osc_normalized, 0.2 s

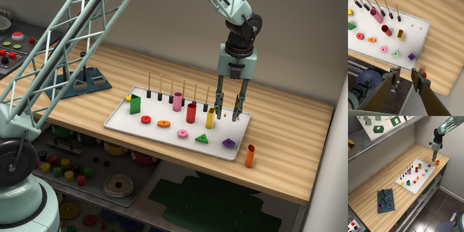R 685 -404 1037, 0 2 -100, 28 -96 -2, 41. Base. Camera -691 -731 1987, 76 29 -57, 40 -91 7

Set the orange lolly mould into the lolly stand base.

[-0.031, -0.290, -0.058, 0.002, -0.011, 0.083, 0.53, 0.000, 0.000, 0.000]
